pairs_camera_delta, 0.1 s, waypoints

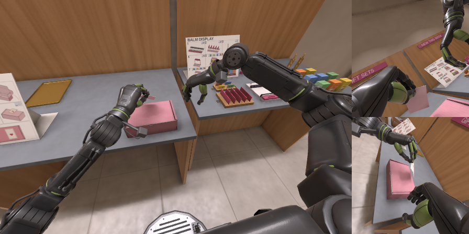R 75 -71 540, -3 69 72, -91 -31 26, 36, tips 15 21 124, 21 73 125, 4 72 126, -12 72 122, -27 75 109. L -125 -92 523, 25 -23 94, -15 95 27, 0, tips 16 -41 124, 21 -51 125, 4 -52 125, -12 -47 121, -27 -49 110. Base. Camera 1357, 0 -70 -71

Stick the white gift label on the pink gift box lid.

R: position x=-60 y=-29 z=+42 rotation rx=+0.6 ry=+0.2 rz=+1.4 grip=-1 thumb thumb_x=+0 thumb_y=+1 thumb_z=+0 index index_x=+0 index_y=+0 index_z=+0 middle middle_x=+0 middle_y=-1 middle_z=+0 ring ring_x=+0 ring_y=-1 ring_z=+0 little little_x=+0 little_y=+0 little_z=+0 | L: position x=+0 y=+28 z=+29 rotation rx=-0.2 ry=-0.1 rz=+0.2 thumb thumb_x=+2 thumb_y=-8 thumb_z=-3 index index_x=-1 index_y=+7 index_z=-3 middle middle_x=+0 middle_y=+3 middle_z=-2 ring ring_x=+0 ring_y=+1 ring_z=+1 little little_x=+0 little_y=+0 little_z=+0 | base forward=+0 left=+0 turn_left=+0.0
